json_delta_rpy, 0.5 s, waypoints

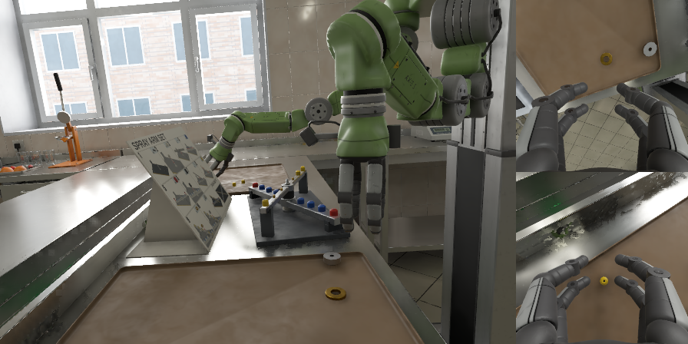R 779 -363 52, 52 -31 -80, -52 -86 0, 38, tips 18 -27 146, 18 27 147, -18 27 146, -18 -27 147. L 401 528 148, 0 0 -100, -37 -93 0, 41, tips 19 28 146, 18 -29 146, -18 -29 146, -18 29 146. Base. Camera 537 1016 327, 3 -98 -20, -100 -2 -7

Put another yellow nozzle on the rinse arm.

{"right": {"position": {"x": -2.6, "y": -1.6, "z": -9.7}, "grip": 0.23, "thumb": {"thumb_x": 0.0, "thumb_y": 4.0, "thumb_z": 0.0}, "index": {"index_x": 0.0, "index_y": -5.0, "index_z": 0.0}, "middle": {"middle_x": 0.0, "middle_y": -5.0, "middle_z": 0.0}, "ring": {"ring_x": 0.0, "ring_y": 6.0, "ring_z": 0.0}}, "left": {"position": {"x": -0.2, "y": -0.1, "z": -0.1}, "thumb": {"thumb_x": 0.0, "thumb_y": 0.4, "thumb_z": 0.0}, "index": {"index_x": 0.0, "index_y": -0.1, "index_z": -0.1}, "middle": {"middle_x": 0.0, "middle_y": -0.1, "middle_z": 0.0}, "ring": {"ring_x": 0.0, "ring_y": -0.4, "ring_z": -0.1}}, "base": {"forward": 0.0, "left": 0.2, "turn_left": 0.0}}
